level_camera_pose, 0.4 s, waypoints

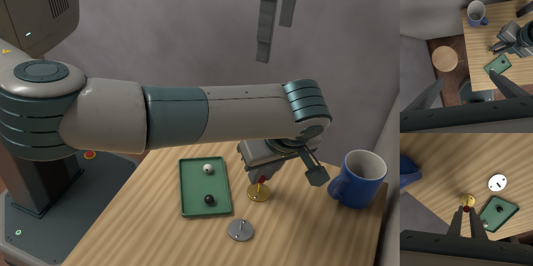R 118 613 512, -9 94 32, -95 2 -33, 19. L 141 397 670, 0 100 0, -43 0 -90, 128. Camera 668, 0 70 72, 100 0 0
R529653378491594532405502467019 L535599417500600500457500410128

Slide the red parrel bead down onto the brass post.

R530656378491594532405502467000
